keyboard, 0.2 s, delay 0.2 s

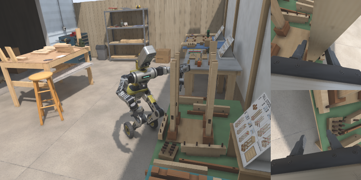R -5 869 1359, 41 91 -2, 88 -40 -26, 59. L 345 757 1686, -25 56 -79, -95 1 31, 52. Base. Camera 1107, -3 40 92, 100 7 0

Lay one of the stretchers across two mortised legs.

L> d5 r13 w17
